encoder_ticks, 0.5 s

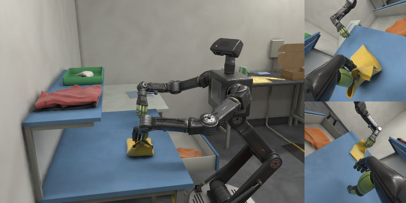R joints 60 41 -50 78 -76 72 108, 551 -166 904, 19 20 -96, -4 98 20, 57, tips 15 11 125, 21 83 125, 4 83 125, -13 83 121, -28 86 109. L joints 72 37 -59 52 110 -81 -91, 604 234 902, 20 -15 -97, 8 99 -14, 5, tips 16 -40 123, 21 -60 125, 4 -60 125, -13 -56 121, -28 -58 109. Torso joints 378. Base. Camera 725 1529 1574, -13 -94 -31, -99 15 -1
2729,2518,1474,2933,1186,2872,3282,57,15,11,125,21,83,125,4,83,125,-13,83,121,-28,86,109,2862,2468,1374,2634,3304,1132,1018,5,16,-40,123,21,-60,125,4,-60,125,-13,-56,121,-28,-58,109,378,0,0,2048

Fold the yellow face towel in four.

2729,2518,1474,2933,1187,2872,3282,57,15,11,125,21,82,125,4,83,125,-13,83,121,-28,85,109,2912,2459,1322,2748,3206,1158,1178,0,17,-53,118,20,-52,123,5,-57,123,-13,-57,121,-28,-58,109,378,0,0,2048
